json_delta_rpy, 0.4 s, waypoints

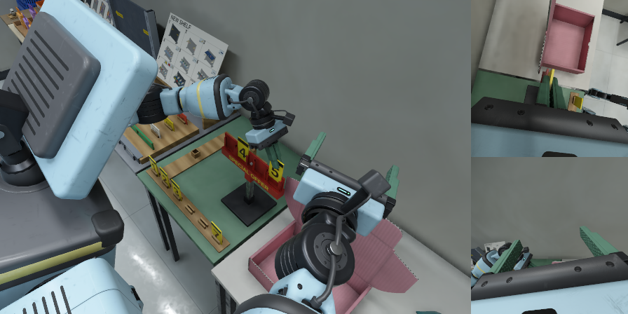R 513 -305 611, 89 44 -7, 43 -89 -13, 110. L 606 -48 305, 6 -51 -86, -99 -12 0, 3. Base. Camera 157 -479 974, 40 56 -73, 82 -57 1

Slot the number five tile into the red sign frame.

{"left": {"position": {"x": -0.1, "y": 0.0, "z": -9.3}, "grip": 0.00}}
